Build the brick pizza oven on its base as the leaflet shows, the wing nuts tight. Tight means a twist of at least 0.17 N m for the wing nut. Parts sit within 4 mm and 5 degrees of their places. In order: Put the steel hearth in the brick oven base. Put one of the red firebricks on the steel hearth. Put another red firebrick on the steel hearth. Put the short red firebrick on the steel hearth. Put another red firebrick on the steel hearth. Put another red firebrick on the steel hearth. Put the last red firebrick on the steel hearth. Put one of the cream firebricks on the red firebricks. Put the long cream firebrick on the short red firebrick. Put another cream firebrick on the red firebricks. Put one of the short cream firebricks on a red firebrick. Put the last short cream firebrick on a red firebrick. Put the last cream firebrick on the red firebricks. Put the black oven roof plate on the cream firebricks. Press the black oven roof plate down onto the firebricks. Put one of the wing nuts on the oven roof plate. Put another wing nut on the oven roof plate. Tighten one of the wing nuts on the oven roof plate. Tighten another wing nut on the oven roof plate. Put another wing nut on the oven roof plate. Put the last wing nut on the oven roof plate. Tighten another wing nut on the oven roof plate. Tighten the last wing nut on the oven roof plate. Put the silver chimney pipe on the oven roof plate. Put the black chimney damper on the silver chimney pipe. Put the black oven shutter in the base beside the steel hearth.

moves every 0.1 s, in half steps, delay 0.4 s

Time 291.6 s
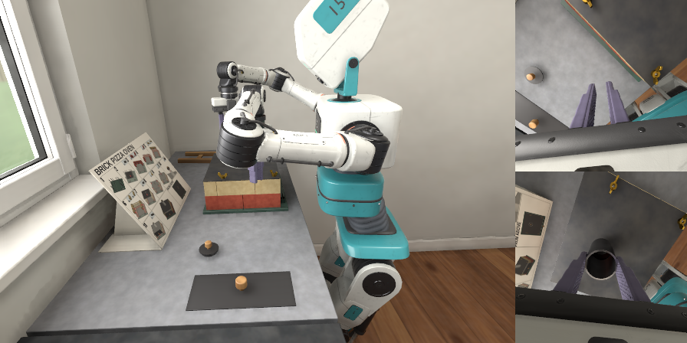C522 R472576514500600499596501528054e521522570 L496592457500600500560500580020e490538384

hold
hold
hold
hold
hold
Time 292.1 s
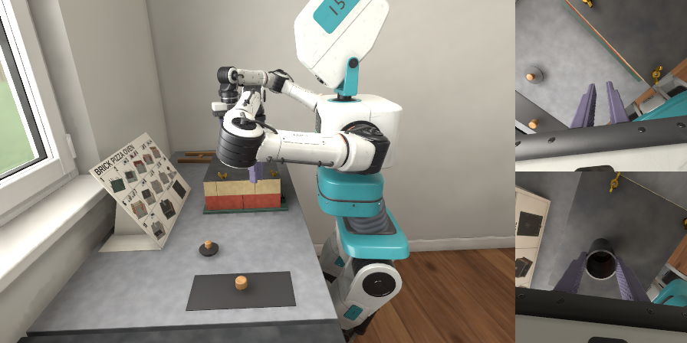C522 R472580514500600499596501528054e521524570 L496592457500600500560500580020e490538384

hold
R500488500 L493504493500498500518
R500476500 L484508481
R501466498 L469514464500498500500
R501460498 L454522450500496500500
R500462500 L442528437500492500500e525520437
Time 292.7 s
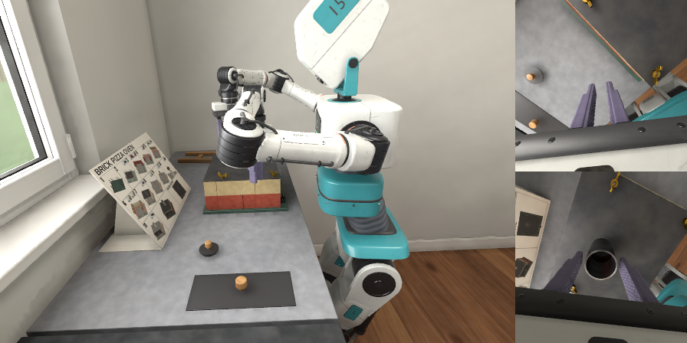C522 R472580514500600499596500528070e521524570 L495592457500600500560500580020e490538384

R500472500 L433532426500492500500e531518436
R500484500 L429534420500492500500
L428536422499492502500
L429536423499492502500
L433536426499494502500
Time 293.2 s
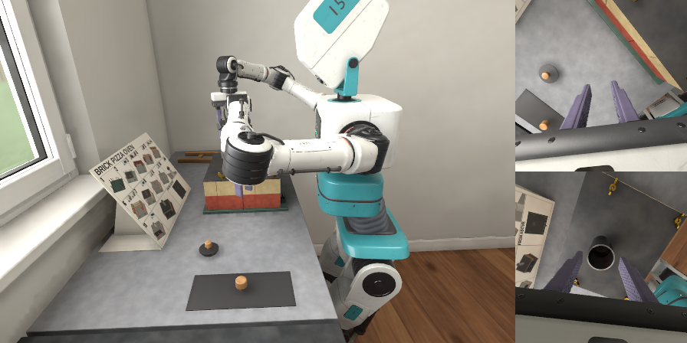C522 R472570514500600499596501528070e522520569 L484598444500600500556500583038e493543373

L443534435499494502500
L456530452499494502500
L472524470
L484518484
L495508494
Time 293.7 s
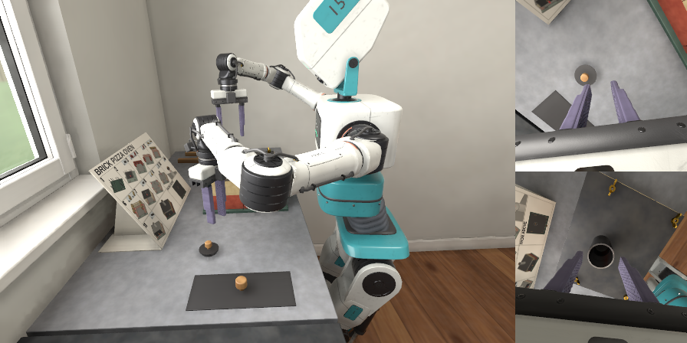C522 R472569514500600499596501528070e522519568 L465608423501600500550500586038e501550359

L498502499
hold
hold
hold
hold
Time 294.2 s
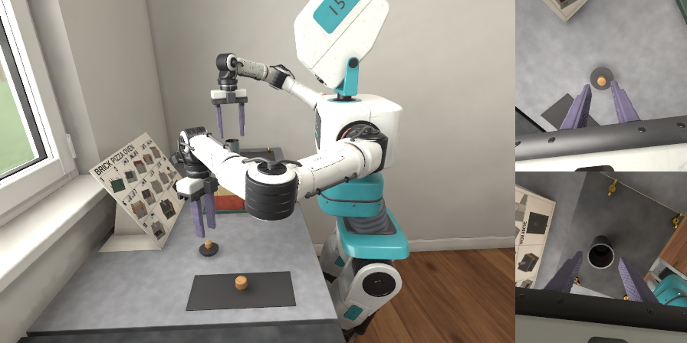C522 R472569514500600499596501528070e522519568 L459613417500600500549500587038e503552356

L500500503
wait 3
L500508500
L500520500
L500536500
L500544500e502508497
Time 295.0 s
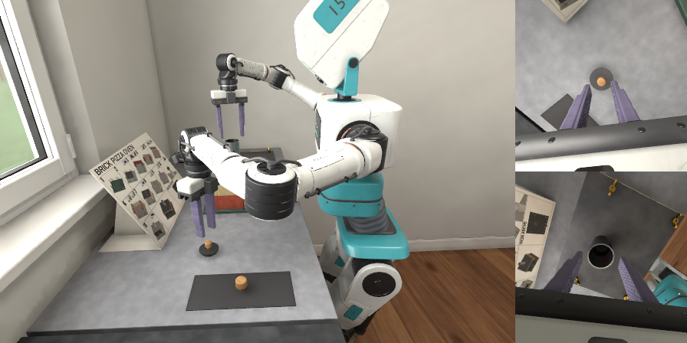C522 R472569514500600499596501528070e522519568 L459613417500600500549500587038e503552357

L500542500503498500500
L500534500
L501524498500500500500
L500514500
hold
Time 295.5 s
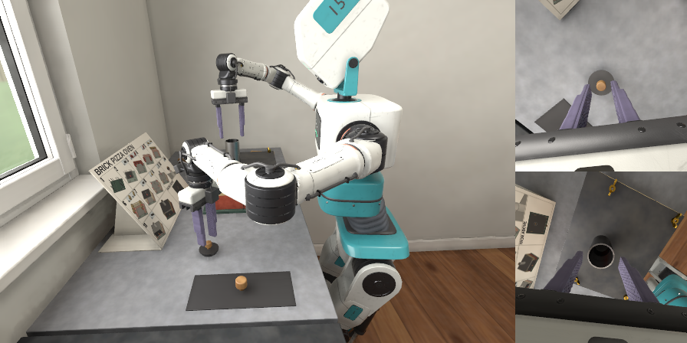C522 R472569514500600499596501528070e522519568 L459621417500600500548500587038e503554357

hold
L500500500500500500462
hold
hold
hold
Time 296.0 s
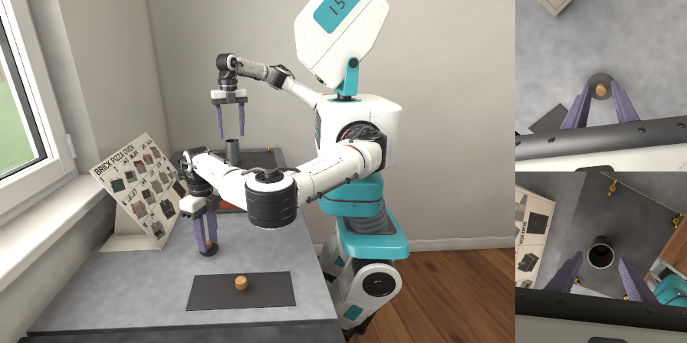C522 R472569514500600499596501528070e522519568 L459626417500600500548500588038e504556356

hold
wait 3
L499488502500498500500
L495472507
L488452514500494500500
L479434522500488500500
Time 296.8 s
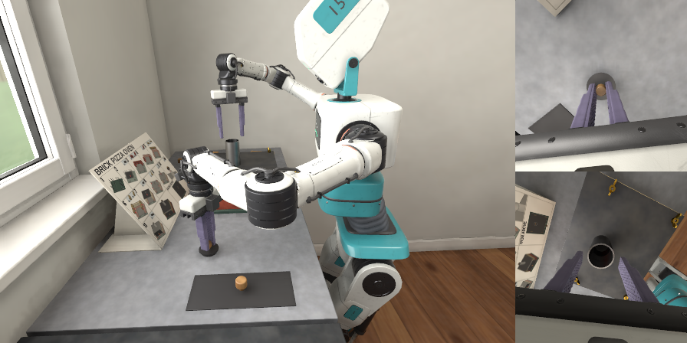C522 R472569514500600499596501528070e522519568 L459626417500600500548500588019e504556356

L468414531500482500500
L462404540500478500500
L459400544499476502500e466450559
L458400546499474502500e468444566
L457400548500474500500
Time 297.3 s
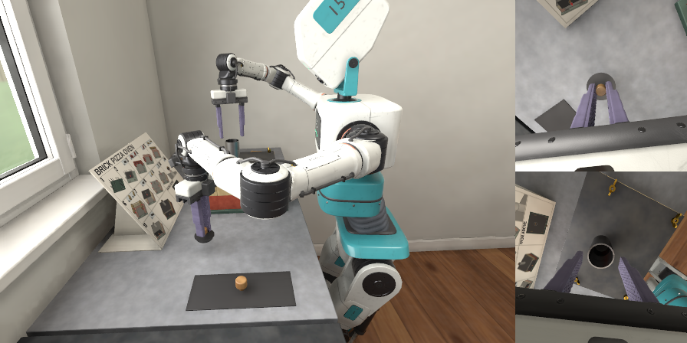C522 R472569514500600499596501528070e522519568 L456613421500600500542500591019e501553359

L457402548500476500500e479436578
L456402545499476502500e487432581
L457402543499476502500e493436590
L462414540500478503500
L467430533500480503500
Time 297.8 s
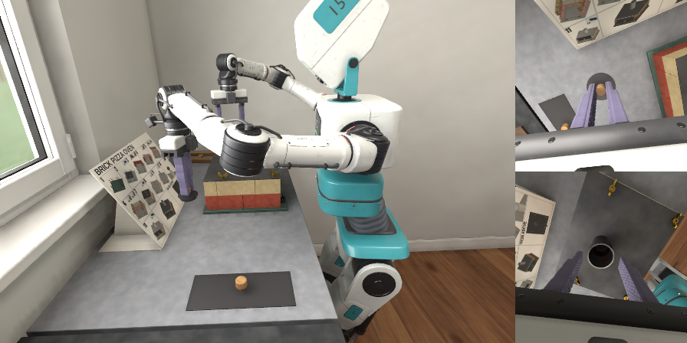C522 R472569514500600499596501528070e522519568 L444586433501600500519499598019e492540376

L475450522499486502500
L485468514499492502500
L494486505
hold
hold
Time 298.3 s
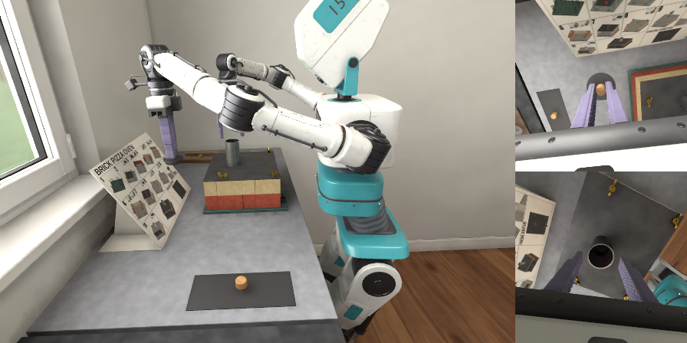C522 R472569514500600499596501528070e522519568 L434563444501600500499500600019e490524401

hold
B500500499
B497500493
B492500480
R503500502 L502498504 B486500466
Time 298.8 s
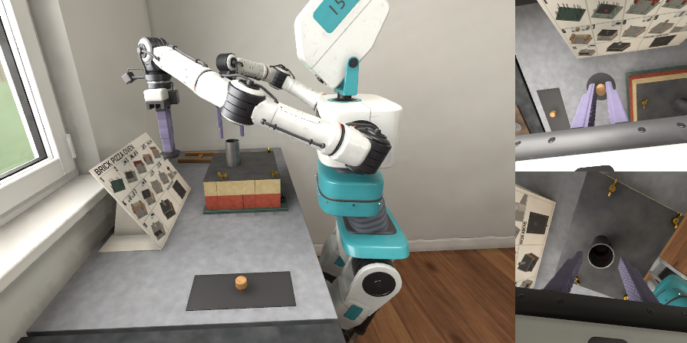C522 R472569514500600499596501528070e522519568 L433560445500600500496500600019e491522407

B481501453
L502498504 B476501443
B473502435
R502498501 B472502430
R502498501500502500500 L502498501 B471502428
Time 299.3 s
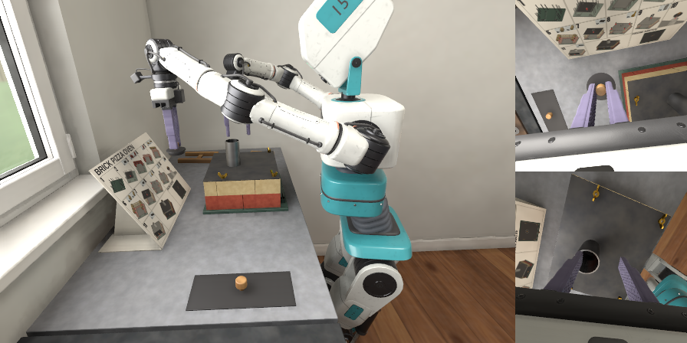C522 R480569521500600499598500521070e531519571 L436560456500600500504500600019e491522412

B471502429
B473502433
B476501440
B480501449
R498502499 B485501461
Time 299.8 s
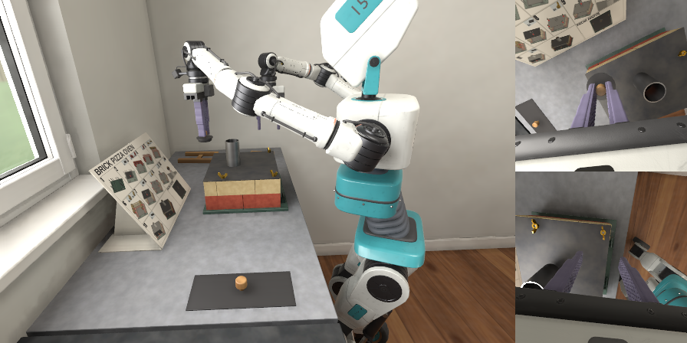C522 R513569542499600499600501494070e573519577 L453560490500600500530500596019e495522433

L497500498 B490500474
R497502498501498498500 B495500488
R496500499 L497500498
hold
hold
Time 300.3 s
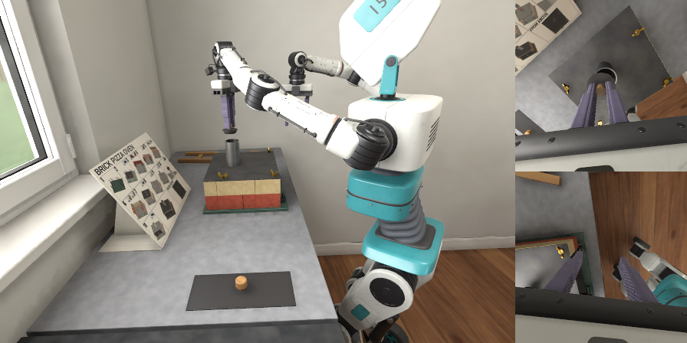C522 R540569551499600499597501474070e609519573 L472560512500600500548500588019e502522450

L502500501
hold
hold
L500506500
L500512503
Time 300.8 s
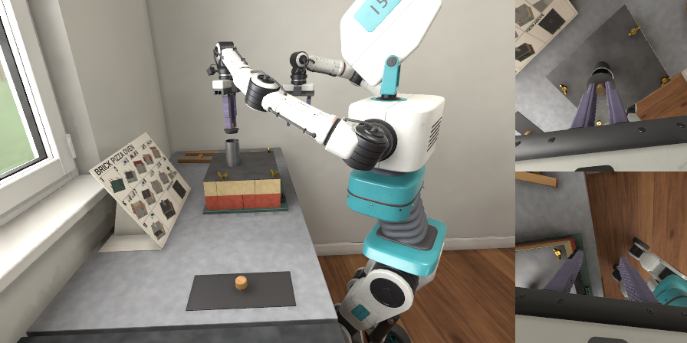C522 R541569551500600500597500474070e612519572 L472560513500600500549500587019e502522451

L499516502
L499518502
L499518502501498498500
L499514502
L499508502500500500500
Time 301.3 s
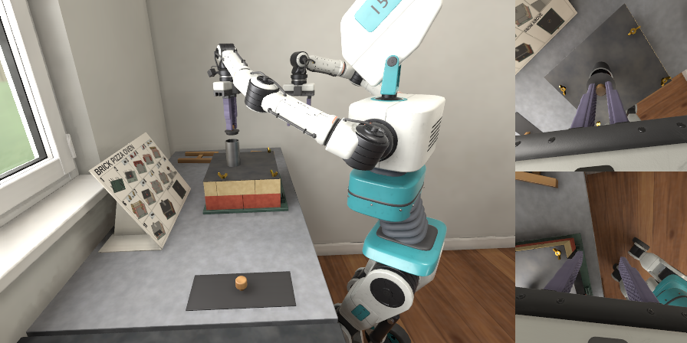C522 R542569551500600500597500474070e612519572 L472562513500600500549500587019e502523451

hold
hold
hold
L500502500
L500506500
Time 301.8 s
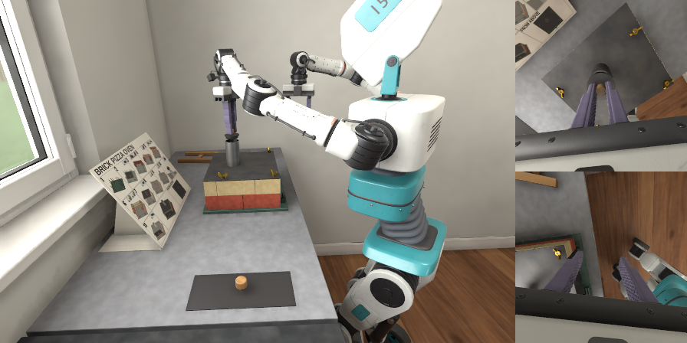C522 R541569551500600500597500474070e612519572 L472566514500600500548500588019e500525450

L500510500
L500510500
L500508500
L500508500
L500508500
L500508500
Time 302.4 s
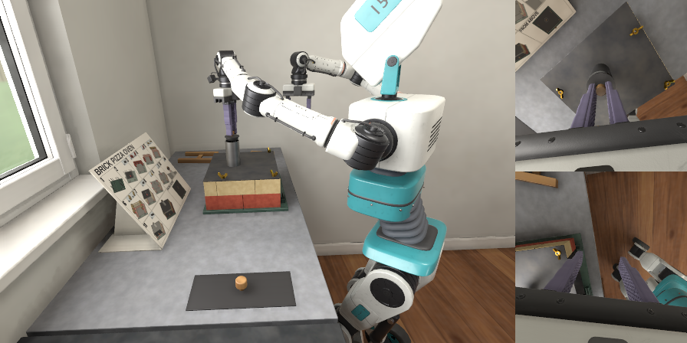C522 R542569552500600500597500474070e612519572 L472567514500600500548500588019e500526449

L500508500
L500510500
L500508500
hold
hold
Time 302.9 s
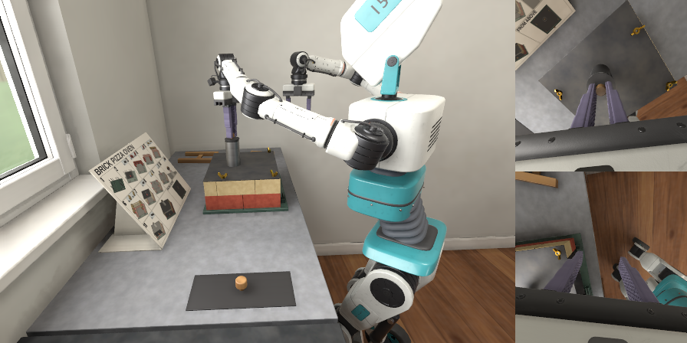C522 R542569552500600500597500474070e612519572 L472570514500600500548500588019e499527448

hold
hold
hold
L498502499
hold
hold
L500502500500500500516
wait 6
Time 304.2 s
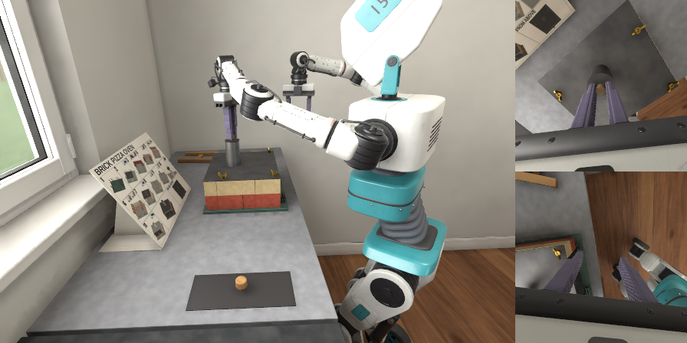C522 R542569551500600500597500474070e612519572 L472571514500600500548500588019e498528448

hold
R511500508 L500486500
R527500517 L500472497500498500511
R551500531 L502458487498490499500
R573500546 L500452473496480495500
R592498557 L497458452495466487500e504474483
R600498563 L496470433495452482500e493468458
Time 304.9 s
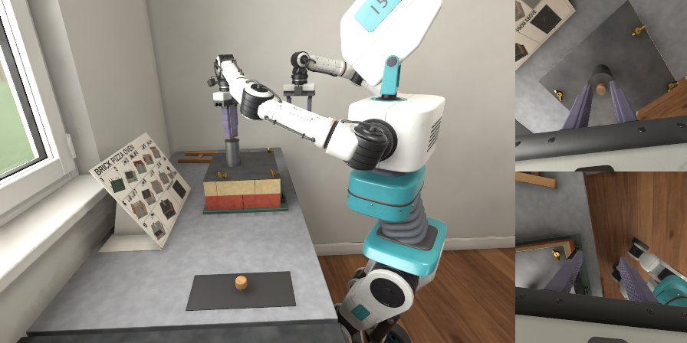C522 R543569553500600500597500474070e613519573 L472569514500600500548500588035e498528448

R593500559 L494484415495440479500e479476429
R580500549 L494494408497432476500e470492408
R558500536 L493498407501430474500e467508391
R535500523 L490500410504430473500e471518389
R517500510 L483510417507430473500e478528386
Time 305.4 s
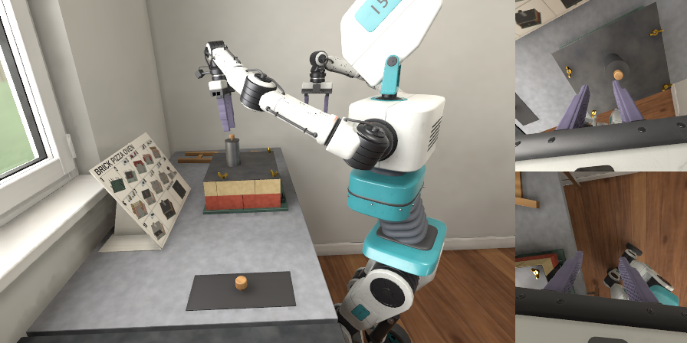C522 R566569567499600500597501474070e634524580 L471559501511599499518499598046e499521444

L473522427510430475500e485538386
L458540438513430478500e493544392
R498500499501500498500 L444556448515430479500
L432572457518430481500
L425578464522432486500
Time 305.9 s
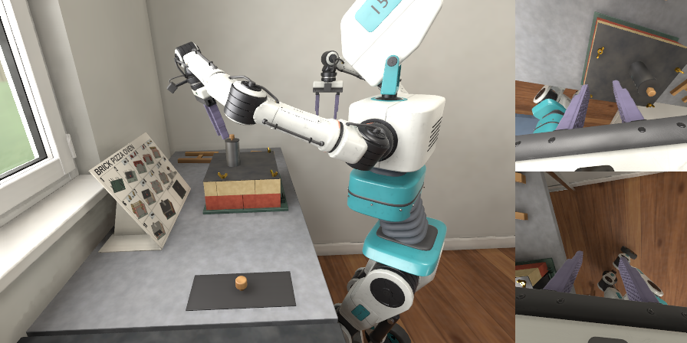C522 R577569574499600500597501474070e648528581 L468560477530594517453499588046e492523414

L419580465522432489500
L418580464523432492500
L424572466522438496500
L436560469517448500500
L455542478512462501500
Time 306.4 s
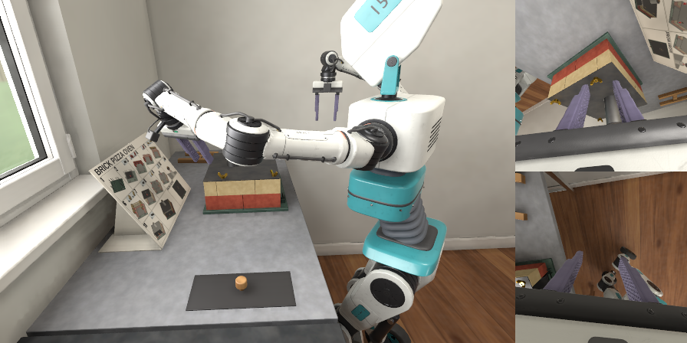C522 R577569574500600500597500474070e647528581 L450578464523582552408500539046e492539387

L472526488509476501500
L486512495
hold
L500500500
hold
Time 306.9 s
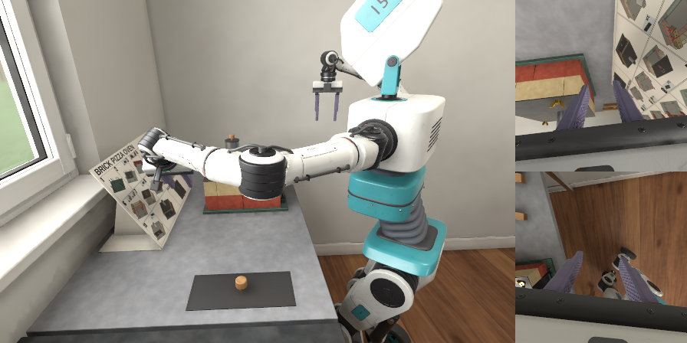C522 R577569574500600500597500474070e647528581 L434594456495571570400501492046e500550370

B501500501
B504500509
R499500502 B509500524
L498502499500498500500 B515501541
R496500499 L498502496 B520501555
B523501563
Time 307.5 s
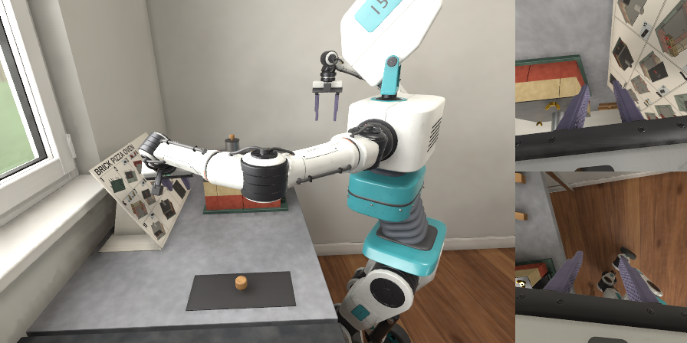C522 R576569574500600500597500475070e647528581 L432595455493571570401500489046e501550368

B524501566
L500500500 B523501563
B521501556
B516501545
B511501530
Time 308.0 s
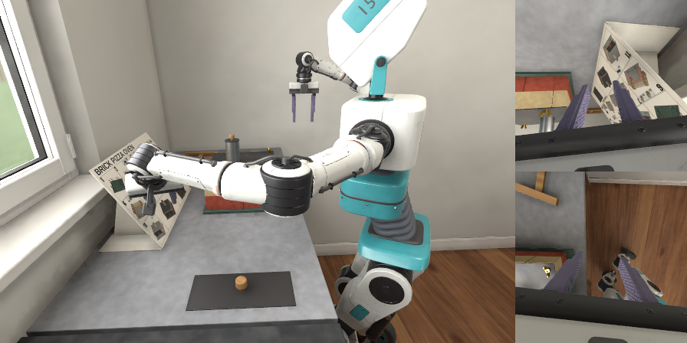C522 R546569571500600500600500493070e618528590 L427595427479571567405500470046e510550356

L500498503 B504500513
R503500502 L501498506 B494500502
B482500499
B469500499
B458500500
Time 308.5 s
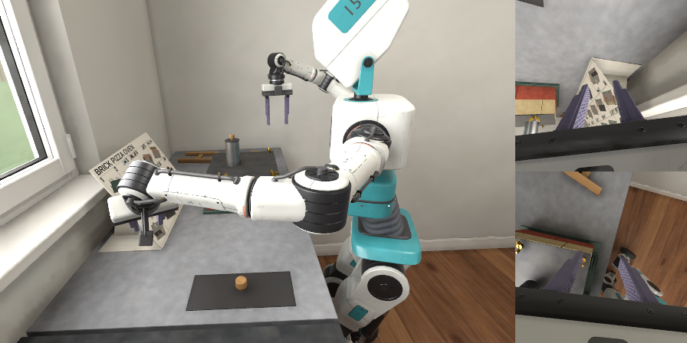C522 R519569563500600500599500510070e583528594 L426595401468571563411500454046e522550344

B449500500
L501498498 B443500501
B439500501
B439500500
B442500500
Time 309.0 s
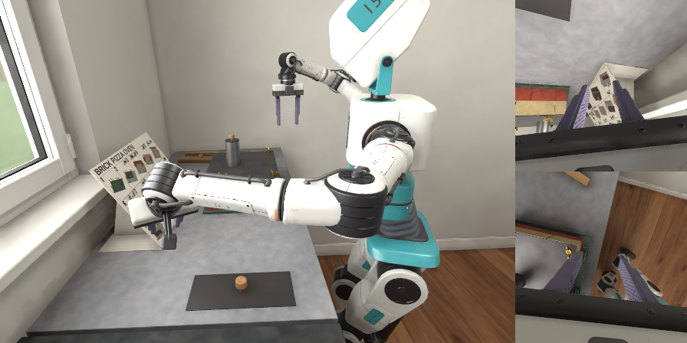C522 R534569559500600500599500510070e594528591 L441595397468571563411500454046e533550340

B447500500
B455500500
B466500500
B478500500
hold
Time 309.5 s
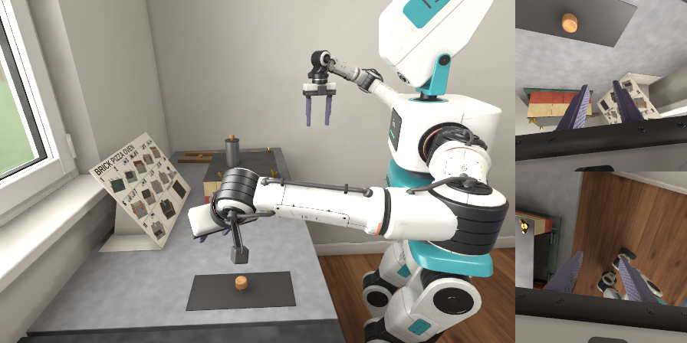C522 R565569548500600500599500510070e625528581 L472595386468571563411500454046e565550330

hold
hold
hold
hold
hold
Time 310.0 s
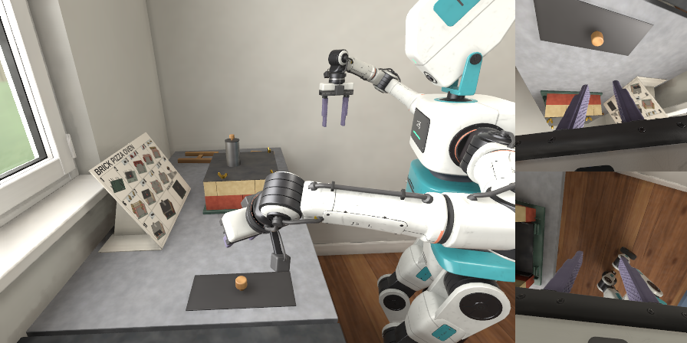C522 R578569544499600500599500510070e641528576 L485595382468571563411500454046e580550324

hold
L499510502
L499522502
L497540505500502500500
L494554505
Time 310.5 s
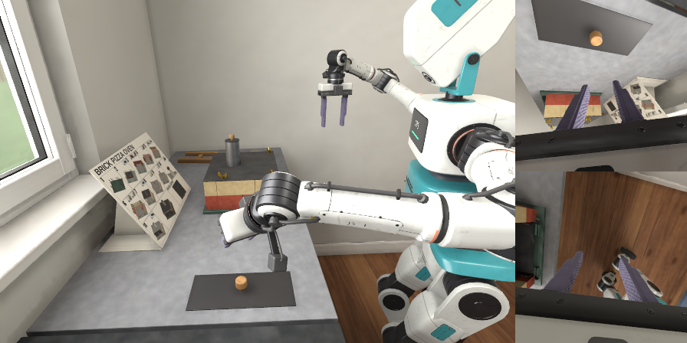C522 R577569544500600500599500510070e640528576 L484595382468571563411500454046e580550325

L494560505
L497558505
L498544503
L499528502500502500500
L500514500
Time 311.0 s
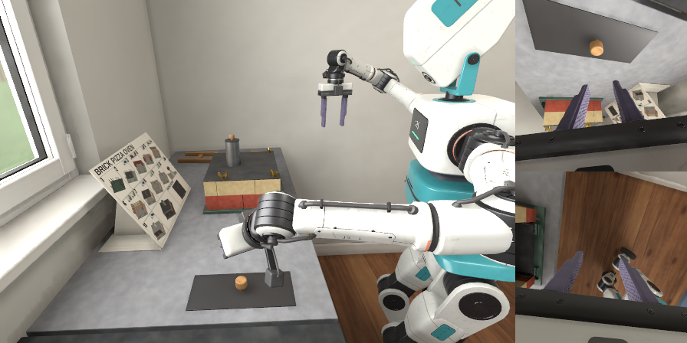C522 R578569544500600500599500510070e641528576 L484605383469571563411500455046e579552325

L500504500
hold
hold
hold
L500510500
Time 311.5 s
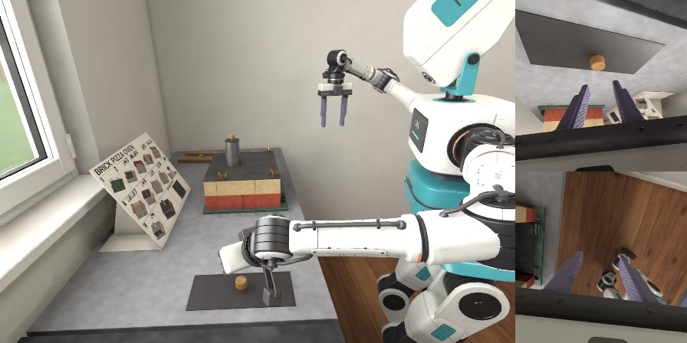C522 R578569544500600500599500510070e641528576 L483614384469571564410500456046e577554327

L500524500
L500538500
L500546500
L500548500
L500540500500498500500
L500528500
L500514500
